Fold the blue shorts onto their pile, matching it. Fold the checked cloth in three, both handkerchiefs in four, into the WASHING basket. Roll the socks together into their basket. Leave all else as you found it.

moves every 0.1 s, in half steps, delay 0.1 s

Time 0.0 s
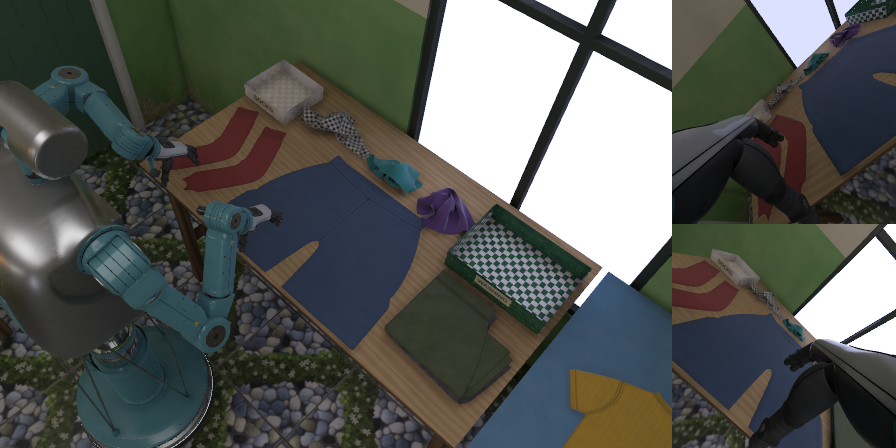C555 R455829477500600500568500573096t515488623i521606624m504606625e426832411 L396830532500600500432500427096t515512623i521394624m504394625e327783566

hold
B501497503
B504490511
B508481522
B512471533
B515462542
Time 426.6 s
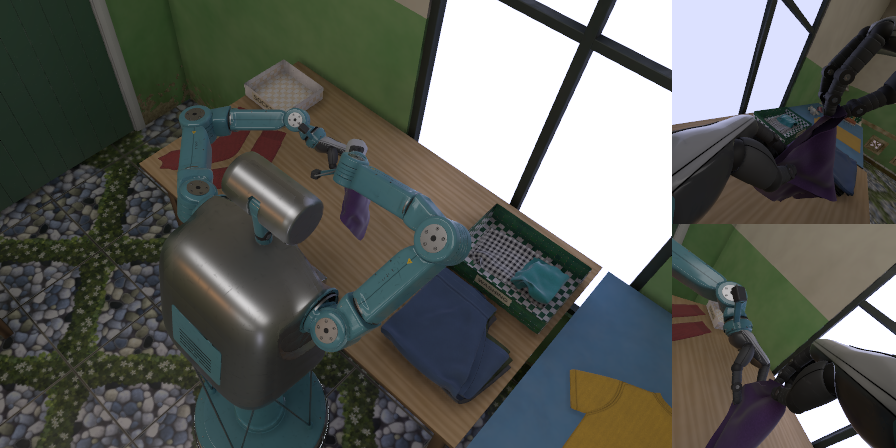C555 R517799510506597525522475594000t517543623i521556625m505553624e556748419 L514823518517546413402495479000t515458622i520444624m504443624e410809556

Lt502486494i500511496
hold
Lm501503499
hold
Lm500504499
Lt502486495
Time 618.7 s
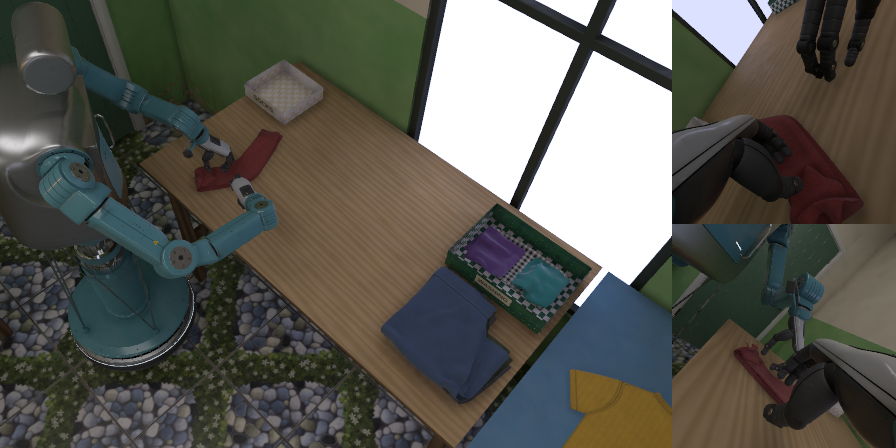C555 R433866538479588544462452579040t515519624i521574625m504574625e405821454 L412872572482598495405481475033t515477625i521429625m504429625e344836615

L489482496505500478500t501502500i500499500m500499500
L484486494507500477500t501507500i500493500m500493500
L478488495506500475500t500501500i500499500m500499500
L472488493506500475500t500506500i500493500m500494500
L471492494505500478500t500505500m500495500
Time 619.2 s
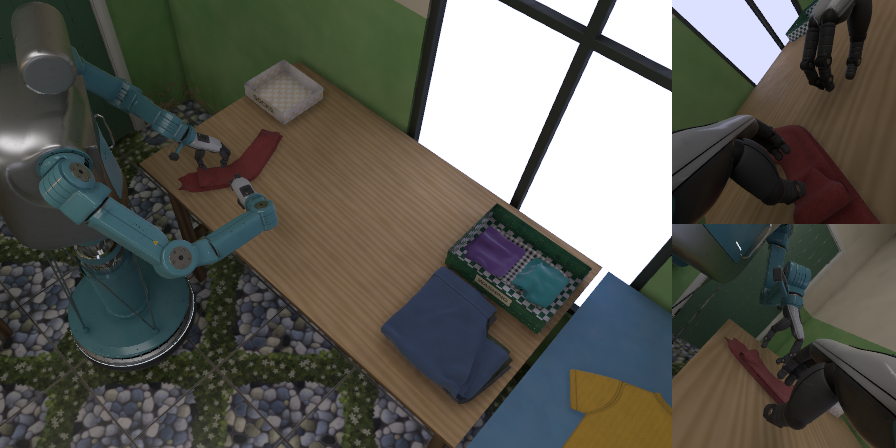C555 R433866538479588544462452579040t515519624i521574625m504574625e405821454 L410867571503600501403503475046t515483625i521423626m504423625e338838618

L481496493503500488500
L493498499m500498500
L500500500500500500500
hold
L497500499t500498500i500501500
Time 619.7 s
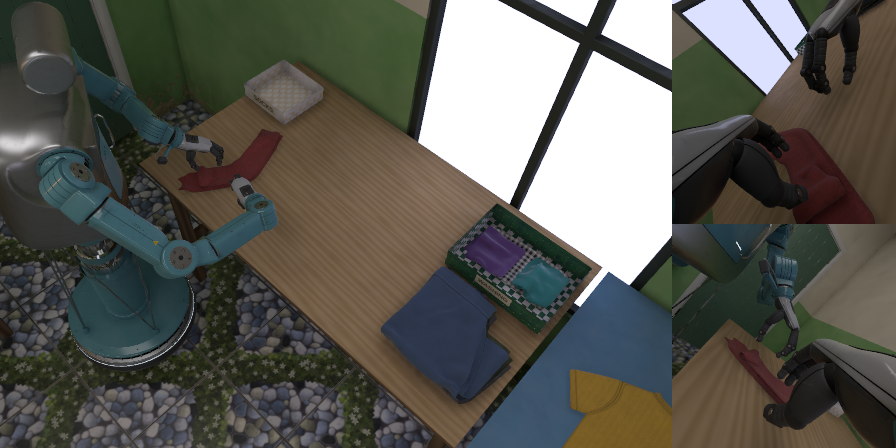C555 R433866538479588544462452579040t515519624i521574625m504574625e405821454 L406866570514599503404514475055t515488625i521418626m504418625e333839619

L492500497t500499500m500501500
L484502494501500502500t500497500i500503500m500503500
L474502492499500503500t500496500m500502500
L469504490499500503500t500491499i500506499m500503499
L465508490500500504500t500497500i500503500m500504500
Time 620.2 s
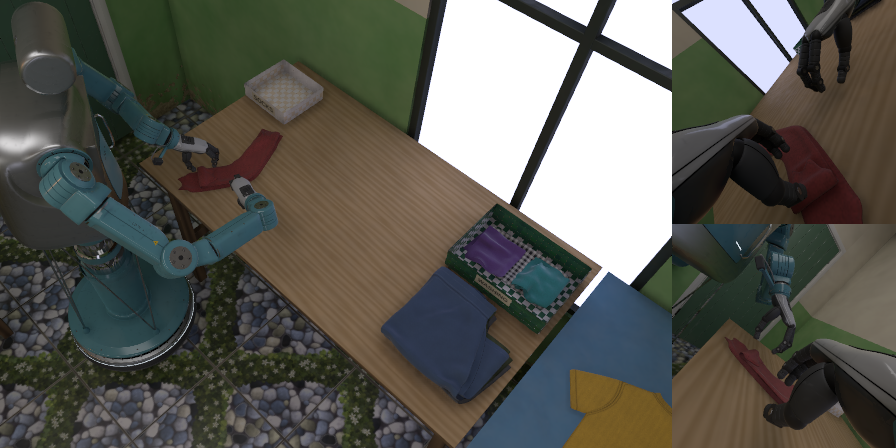C555 R433866538479588544462452579040t515519624i521574625m504574625e405821454 L401866568512599503404513475047t515483624i521422625m504421625e330840619

L464510488500500504500t500495500i500504500m500503500e487504501
L466510489500500504500t500500501i500501500
L467512491498500505500t500496500i500505500m500505500
L466518489
L467522486t500495500i500505500m500505500
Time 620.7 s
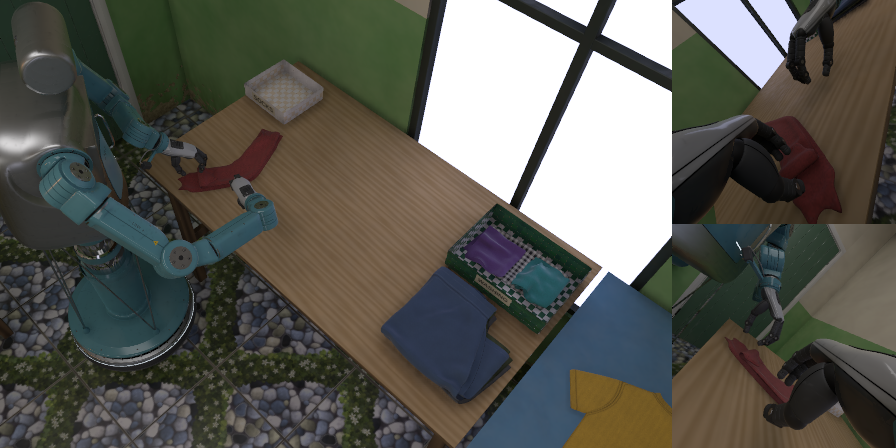C555 R433866538479588544462452579040t515519624i521574625m504574625e405822454 L392869566508600502404509475036t515479625i521428625m504427625e326842619

L470524487501500502500t500496500i500504500m500505500
L476524491t500495499m500501500
L484526494t500498500m500502500
L489524496t500498500i500501500
L495522498498500501500t500491498i500506499m500504499
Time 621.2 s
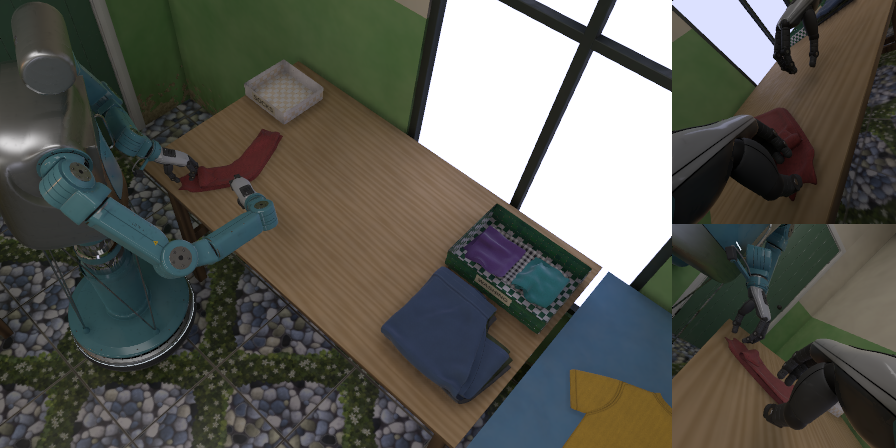C555 R433866538479588544462452579040t515519624i521574625m504574625e405822454 L386876563508600503404508475028t516474624i521432625m504431625e321843618

L499518498t499500500i500501500m500501500
L500516500t500493498i500505499m500503499
L500514500t500504501i500499501m500501501
L501510502
L500506500
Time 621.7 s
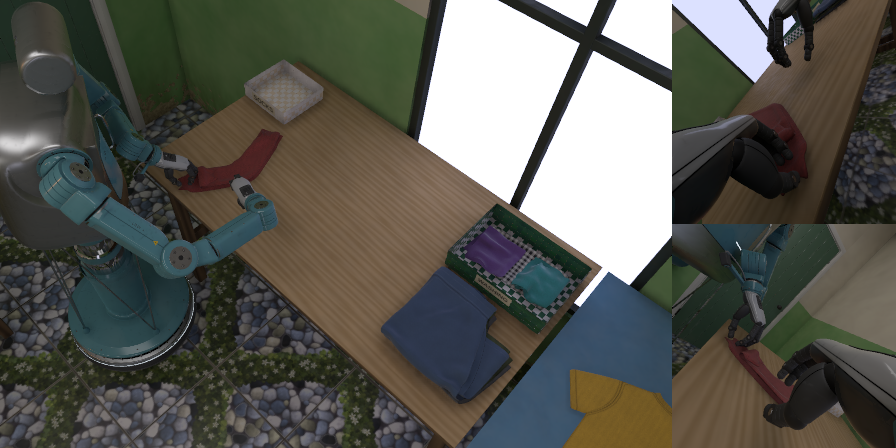C555 R433866538479588544462452579040t515519624i521574625m504574625e405822454 L386880563507600502404507475022t515471624i521435626m504433625e319843618

L500504500i500499500
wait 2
L503502501t500498499i500503499m500502499
L505502502t500494499i500506499m500503499
L505502502t501487497i499509498m500505498
L505500502t501488497i499508498
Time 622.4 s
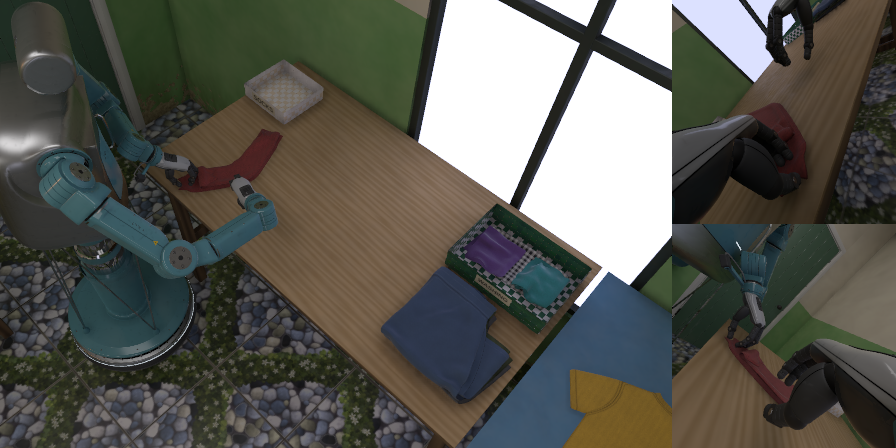C555 R433866538479588544462452579040t515519624i521574625m504574625e405822454 L387880563507600502404507475018t515469624i521438625m504436625e319843618

L505500502t502485495i499509497m500505498
L504500500t501488496i500508497m500505499
L504500500
Lt501491497i500507498m500503500
Lt501491497i500508498m500503500
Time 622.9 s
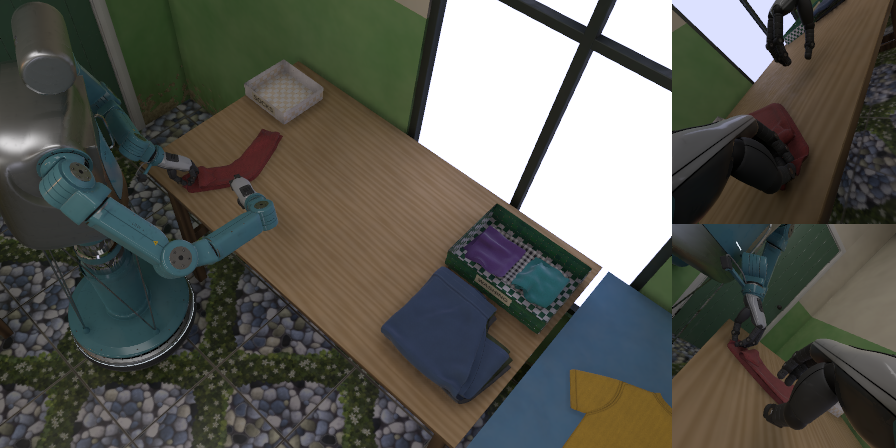C555 R433866538479588544462452579040t515519624i521574625m504574625e405822454 L388881564507600502404507475000t517458621i521444624m504443623e320843618

Lt501490496i499509497
Li499510497m500503499
Lt501489496m500503499
L500498500
Lt501488495i500511496
Lt501487495m500503499
L500498500
hold
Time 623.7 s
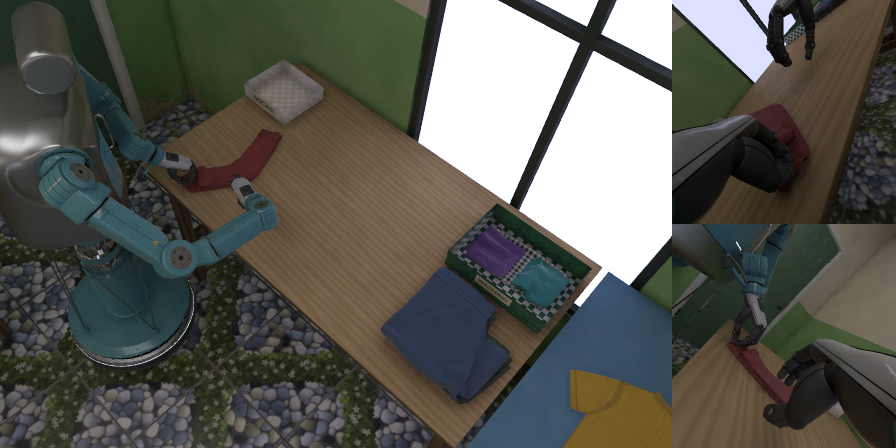C555 R433866538479588544462452579040t515519624i521574625m504574625e405822454 L388880564507600502404507475000t516458622i521444624m504446623e320843618

Li499512496
Lt501487495
hold
Li499512495m500503499
Lt501486494
Ri500501500
Rt516508501i501511500m500505501
Rt540526494i502535495m500526503
Rt552547478i504556482m500550497
Rt538562461i505553476m501564482
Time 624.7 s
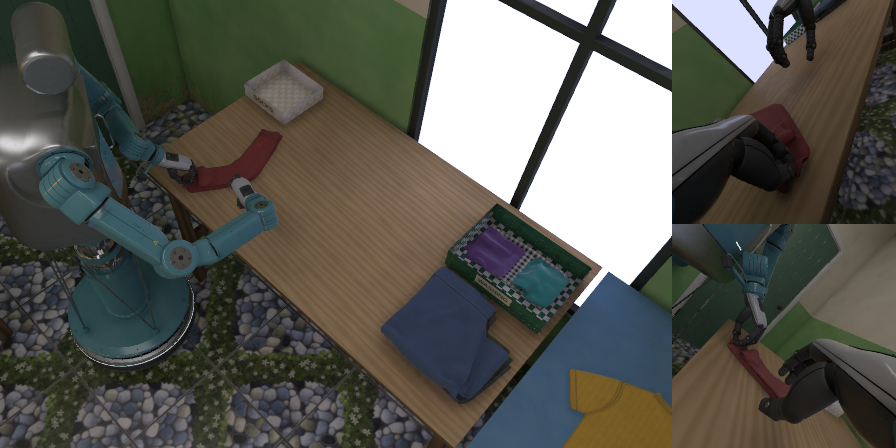C555 R433866538479588544462452579046t542532623i522596624m504589628e405822454 L388880564507600502404507475000t516458622i520445625m504447623e320843618

Rt504564454i503534478m501549479
Rt487544468i502515487m501530480
Rt488518487i500503497m500508493
Rt493502501i501496504m500493505
Rt496492510i502486512m500445521
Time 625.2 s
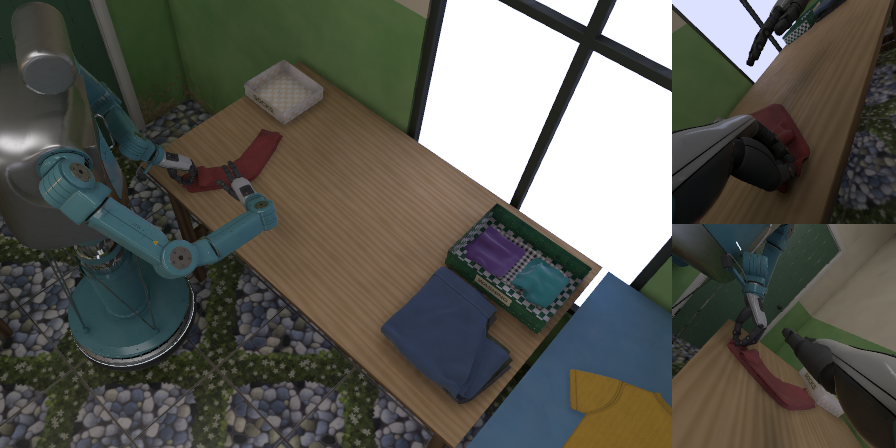C555 R433866538479588544462452579028t559602575i526641600m504648607e405822454 L388880564507600502404507475000t516458622i520445625m504447623e320843618

Rt489486516i503481515m501402495
Rt479481516i502478515m501405455
Rt479484510m498445439
Rt484492502i500490505
Rt494496500i500494503
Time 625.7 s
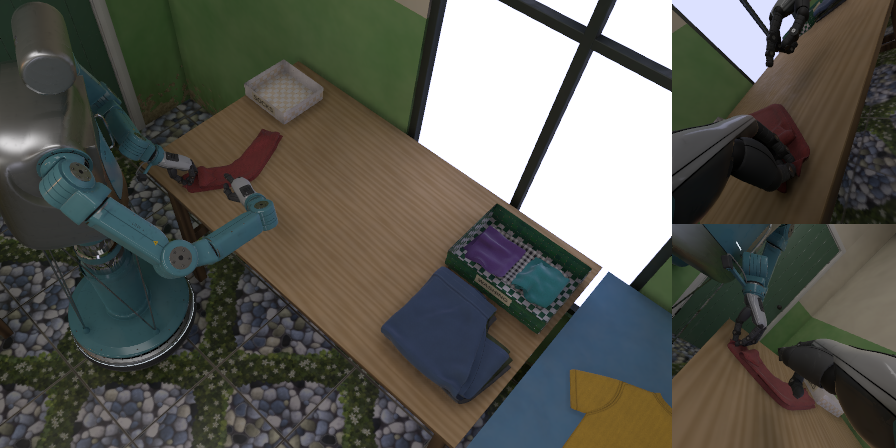C555 R433866538479588544462452579000t539583594i529616619m504540580e405822454 L388880564507600502404507475000t516458622i520445625m504447623e320843618

Rt498497501m501500495
Rt500497501 L500500500501500502500
R495504504 L503496501500500504500e512496503
R491508509i500499500 L503490501498500505500
R486512513497500499500 L503484501497500508500
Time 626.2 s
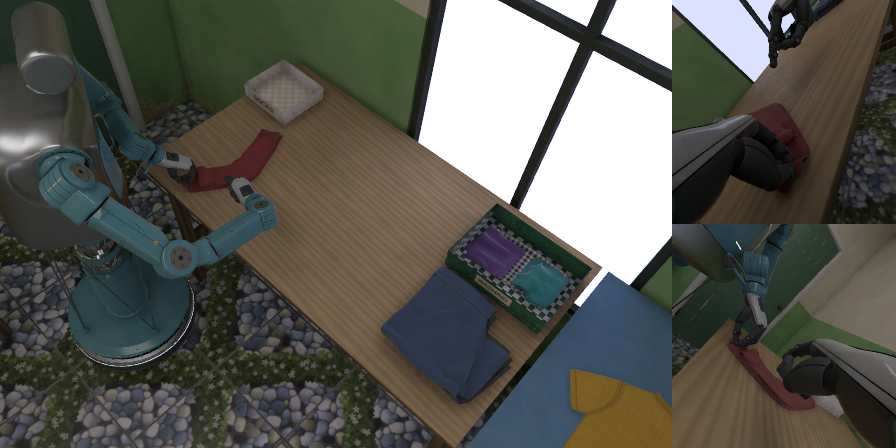C555 R433866538479588544462452579000t533578594i529610622m506540564e405822454 L388880564506600502403506475000t516458622i520445625m504447623e321843618

R481514515 L505480502497500512500
R479514516496500500500 L510478502498500514500
R478514515495500498500e498500496 L511478504496500515500
R476510511 L515478504495500518500
R474508505497500499500 L523478507496500520500
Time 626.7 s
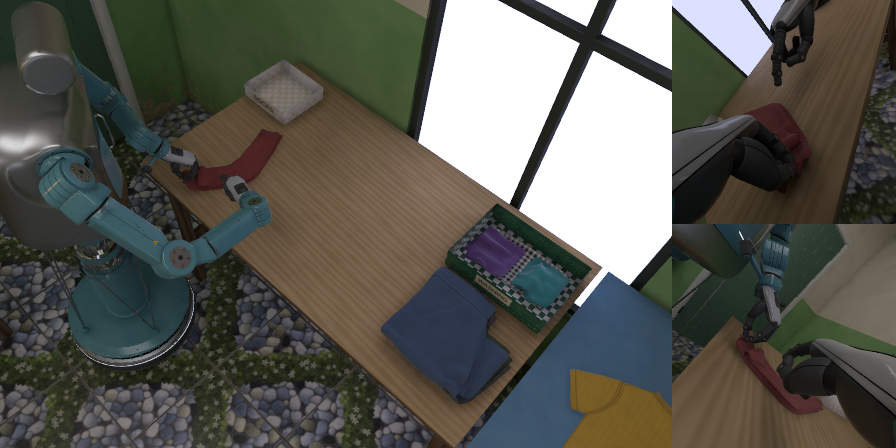C555 R428870542481589540461455580000t533578594i529610622m506540564e403823454 L389874564493600498404493475000t516458622i520445625m504447623e328842617

R472508502497500499500 L528484509495500522500
R474508501497500497500 L531488510495500522500
R477508502 L534492511495500518500
R479510503497500499500 L535498510495500518500
R482510504 L536504512495500518500
